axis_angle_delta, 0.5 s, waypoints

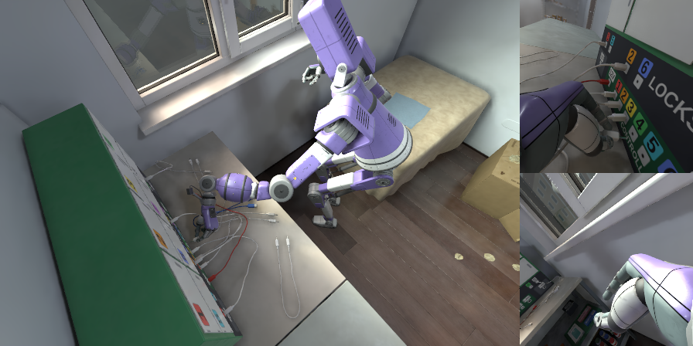R 278 -282 127, 22 91 -36, 97 -24 0, 13, tips 15 27 124, 15 66 125, 6 44 74, -10 41 66. L 536 649 47, 42 64 -64, 84 -55 0, 0, tips 10 -36 123, 17 -57 125, 7 -45 63, -10 -43 56. Base. Camera 135 865 1006, 22 -50 -84, -95 -29 -7

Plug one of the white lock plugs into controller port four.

right position: 0.0 0.0 0.0; gripper: 1.2; thumb: 0.0 0.0 -0.1; index: 0.0 0.0 0.0; middle: 0.0 -0.1 0.0; ring: 0.0 0.0 0.0
left position: 0.3 0.5 0.0; rotation: -0.42 -0.47 0.78 11.0; gripper: 0.0; thumb: 0.2 -0.8 -0.2; index: 0.1 0.8 -0.3; middle: 0.0 0.0 0.0; ring: 0.0 0.1 0.0
base: 0.0 0.0 0.0
